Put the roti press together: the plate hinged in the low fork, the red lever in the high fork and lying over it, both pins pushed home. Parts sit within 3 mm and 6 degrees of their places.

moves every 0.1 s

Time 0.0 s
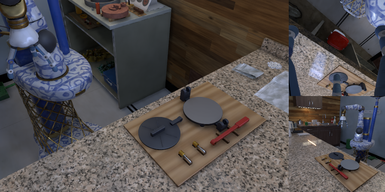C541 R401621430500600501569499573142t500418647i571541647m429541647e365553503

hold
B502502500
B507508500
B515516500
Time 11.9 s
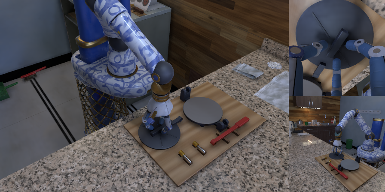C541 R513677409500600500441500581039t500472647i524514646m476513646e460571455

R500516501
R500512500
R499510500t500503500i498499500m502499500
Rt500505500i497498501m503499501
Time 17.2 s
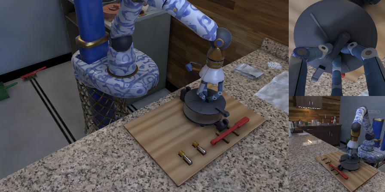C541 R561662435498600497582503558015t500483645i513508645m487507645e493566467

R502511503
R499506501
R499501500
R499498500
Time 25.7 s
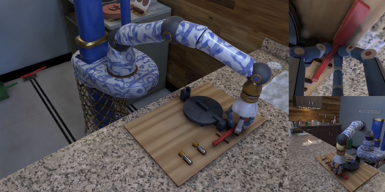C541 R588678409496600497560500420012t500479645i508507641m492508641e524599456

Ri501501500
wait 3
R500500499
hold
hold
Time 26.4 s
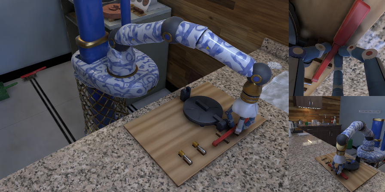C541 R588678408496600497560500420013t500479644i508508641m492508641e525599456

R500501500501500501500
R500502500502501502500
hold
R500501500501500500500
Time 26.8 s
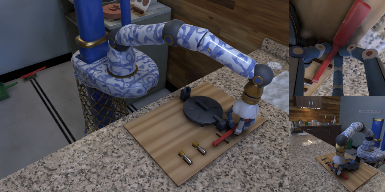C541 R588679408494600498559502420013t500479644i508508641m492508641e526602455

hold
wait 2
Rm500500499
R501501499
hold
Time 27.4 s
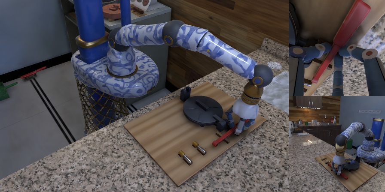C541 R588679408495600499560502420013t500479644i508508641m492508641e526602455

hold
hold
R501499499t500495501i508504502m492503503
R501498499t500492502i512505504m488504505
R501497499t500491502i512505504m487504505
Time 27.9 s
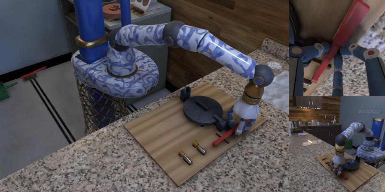C541 R589679408495600499560502420022t500475645i513511643m487510643e526603455

R500497499t500496501i509503503m490503503
R500498499t500500501i506502502m494502502
hold
Rm498501501
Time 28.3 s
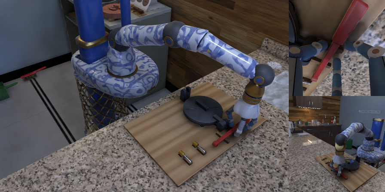C541 R589678408495600499560502420038t500472647i523514646m477513646e526603455

hold
hold
R500502500t500502500i499499500m501499500
R501503499t500508498i492495497m509495497
R501503499t500503500i499499500m502499500
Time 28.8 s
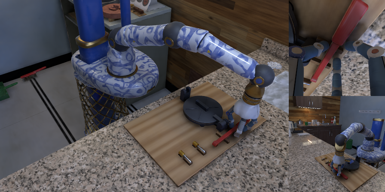C541 R589678407495600499560502420030t500476646i520512645m480511646e526604455

R500503500t500506498i494496498m507496498
R500503500t500512495i487492494m513492494
Rt500517492i480488489m520489489
Rt500522489i476486484m524486484
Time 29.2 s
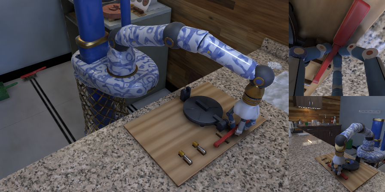C541 R589679408494600499560503420009t500481644i507506640m493507640e526604455

Rt500520489m518488486
Rt500523489i485488489m515487489
Ri484488488m516487488
Rt500522489
Rt500522488m516487487
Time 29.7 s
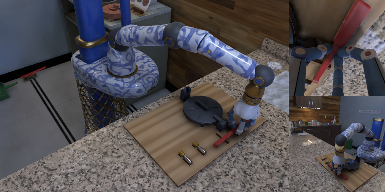C541 R589679408495600499560502420007t500482645i506506640m495507641e526604455

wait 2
R500499499
R500497499
R500493499i483487487
R500489500
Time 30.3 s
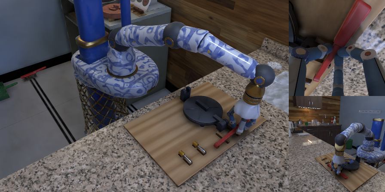C541 R589677407495600499560502420007t500483644i506507641m495507641e526604455

R500487501
R500485501
R499487500
R499490500
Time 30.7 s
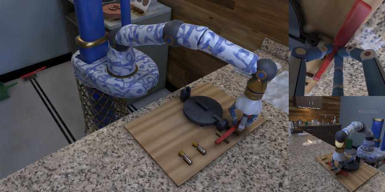C541 R589672407495600499560502420007t500483644i506507641m495507641e526602455

R499495500500500501500
hold
hold
Ri483487486
hold
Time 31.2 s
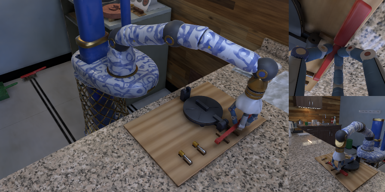C541 R589672407494600499560503420007t500483644i506507641m495507641e526603456

hold
R500490500
R499481501500501500500
R495474505500507500500
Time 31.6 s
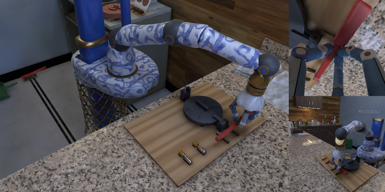C541 R589668407494600499559503420007t500483644i506507641m495507641e526602456

R491471509500514500500
R487475512499523500500e486472506
R486484513499529501500
R485491514499532501500
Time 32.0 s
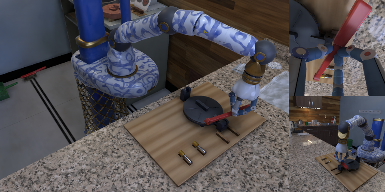C541 R583659412493600500527502404007t500483644i506507641m495507641e521591459

R485495514499532501500
R483497514499532501500
R484498514500533501500
R485498515500533501500
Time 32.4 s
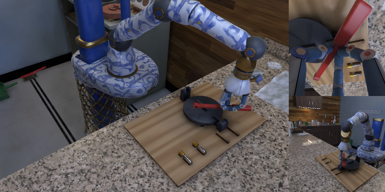C541 R577658418492600502479500402007t500483644i506507641m495507641e517582464

R484498515500532502500
R484499514500532502500
R484500514500532502500
R484500515500532501500
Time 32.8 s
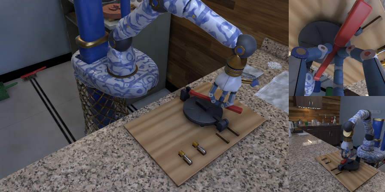C541 R570659424491599505437499423007t500483644i506507641m495507641e514576469

R483501515500531501500
R482503515500524501500
R483505516501515501500
R487504512501507501500
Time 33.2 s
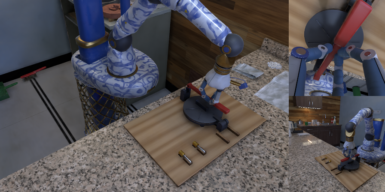C541 R564660430493599508417498444007t500483644i506507641m495507641e509570474

R492503507
R496502503
R498500502
hold
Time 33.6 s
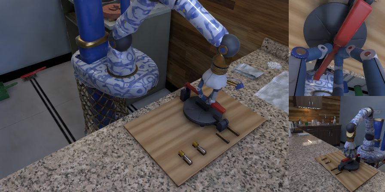C541 R561662432492599508416498446007t500483644i506507641m495507641e508568476

hold
R498501499
R497504498500501500500
R498505498
R499504499
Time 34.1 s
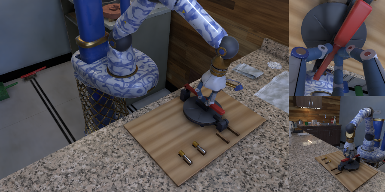C541 R561663432492599508415498447007t500483644i506507641m495507641e508569475

hold
R498500499
R500500500
R502500502
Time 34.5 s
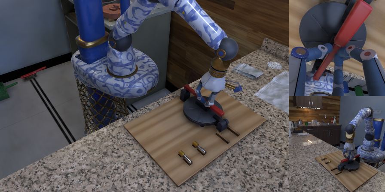C541 R560664432492599508415498447007t500483644i506507641m495507641e508569475

R502503502
R499506500
R498508499
R499507499
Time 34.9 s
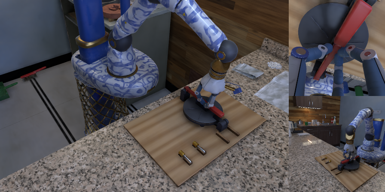C541 R561667432492599508415498447007t500483644i506507641m495507641e509570474

R500506500
R500504500
hold
R500500500
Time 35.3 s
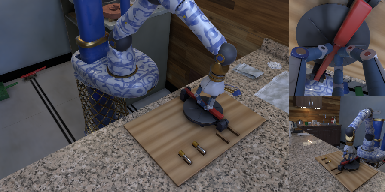C541 R561669432492599508415498447007t500483644i506507641m495507641e510570474

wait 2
Rt500511495i491493494m508493494
Rt500499500i499500500m501500500
Ri501500500m499500500
R499499500t500499500i501501500m499501500
Rt500499500i502501500m499501500
R498497500t500498500i502501500m498501500
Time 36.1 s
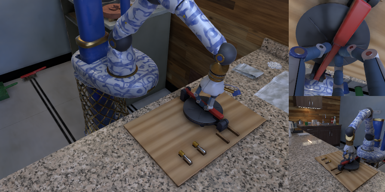C541 R560669432492599508415498447013t500479645i508508642m493509642e510570474

R498490500t500494500i508503502m491503502
R498482497499498500500t500496501i507502503m491502503
R494478485499490500500i507502503m492502503
R490479471499480500500t500501501i505501503m494501503
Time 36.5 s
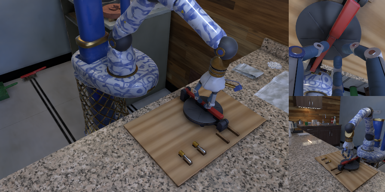C541 R558662428492599507421497438025t500475646i515510644m484511644e507569475

R488487464499468499500i505501502m495501502
R487495463499458498500
R487499463499453497500i503501501m497501501e487505479
R487500462499452497500
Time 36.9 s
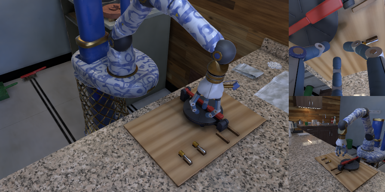C541 R554659414493600501462499407029t500476646i519511646m481512646e503570467

R487501462500452497500
R487506464501452497500
R488515467501453497500
R490523472501456497500
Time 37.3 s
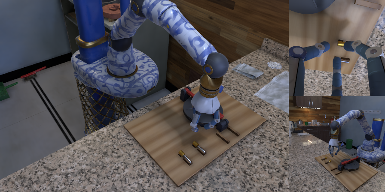C541 R548664397498600499538500408031t500476646i520512647m480512646e498575457

R494525481501467498500
R495523488501481499500
R497516493500492500500
R499510496
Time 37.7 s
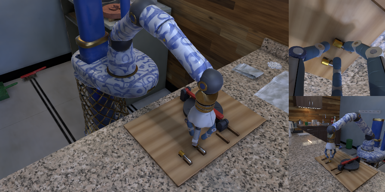C541 R546672392500600500560500420031t500476646i520512647m480512646e497581451

R500505498
R500503499
hold
hold
hold
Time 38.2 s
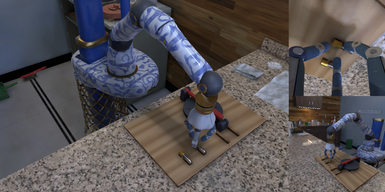C541 R546673391500600500560500420031t500476646i520512647m480512646e497582450

R499506502500499500500
R498513504
R498516504
R499515502
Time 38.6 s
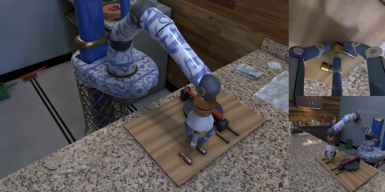C541 R546678393500600500561500420031t500476646i520512647m480512646e497582450

R499512500
R500509500
hold
hold
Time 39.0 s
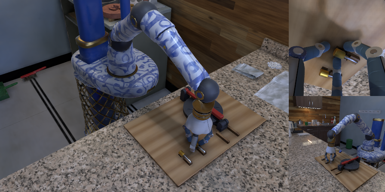C541 R546681393500600500561500420031t500477646i520512646m479512646e498583449

Rt500502500i498499500m502498500
Rt500504500i496498500m504497500
hold
Rt500504500i496498500m504498500
Rt500504500i496498500m504498500
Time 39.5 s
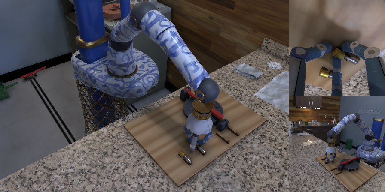C541 R546681393500600500561500420023t500480646i517510646m483510646e498583449

Rt500504500i497498500m504498500
Rt500504500i497498500m504498500
Rt500504500i496498500m504498500
Rt500504500i501500500m500501500
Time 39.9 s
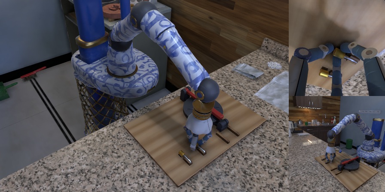C541 R546681393500600500561500420016t500485646i514508647m485508647e498583449

Rt500504500i501501500m500501500
R499503500t500504500i501501500
Rt500504500
Rt500504500
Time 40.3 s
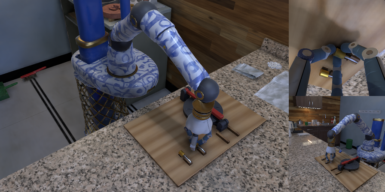C541 R546681393500600500561500420014t500489646i515509646m486509647e498583449

Rt500501499i497498499m503497499
Rt500503497i493495496m507495496
Rt500503498
Ri493497497m507497497
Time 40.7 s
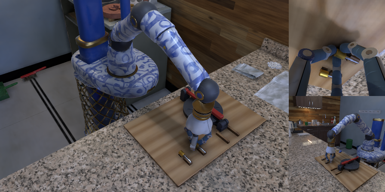C541 R546681392500600500561500420010t500491645i514507645m487507645e498583449

hold
hold
hold
R500492500
R500481500500501499500
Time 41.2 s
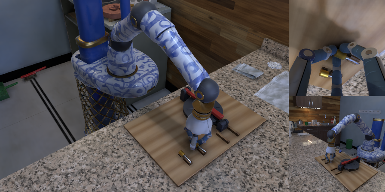C541 R546681393500600500561500420010t500491645i514507645m487507646e497583449

R500465501500504499500i493499498
R501455502500510500500
R511455508500521500500m507498497
R522462515500530500500i493498497
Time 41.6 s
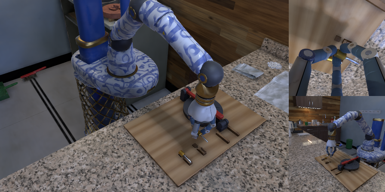C541 R547664394500600500547499412010t500491645i513508646m487507646e497577454

R534477523501536500500
R542492528501538500500e522502512
R545500531500538500500
R545500532500538500500m508498497
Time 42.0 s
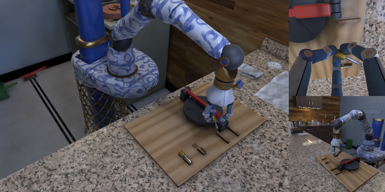C541 R564658405500600500495500400010t500491645i513508646m487507646e506577460

R545500532500539499500
R546501531500539499500
R546501531500538499500
R543504529500537499500i492498497
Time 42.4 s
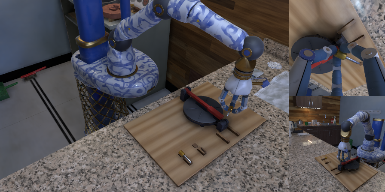C541 R581658417500600500448500414010t500491645i513508646m487507646e519581467

R532519522500530500500
R521534514500522500500
R510536506500512499500
R502529501
